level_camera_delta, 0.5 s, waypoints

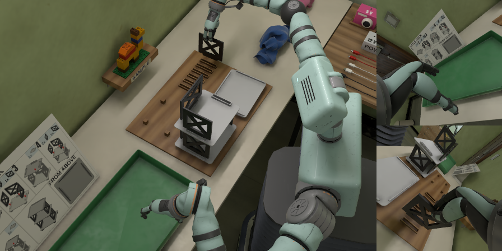R 103 1306 1344, 0 100 0, -54 0 -84, 2, tips 13 31 104, 18 45 105, 4 46 105. L -58 1233 552, 0 100 0, 98 0 -21, 81, tips 13 10 103, 18 -89 104, 3 -90 105. Base. Camera 1478, 1 82 58, 100 -1 0

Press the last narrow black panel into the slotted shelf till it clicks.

R516415315496499494498t502514495i498492497m500496498 L500500500500500500500 B500500500
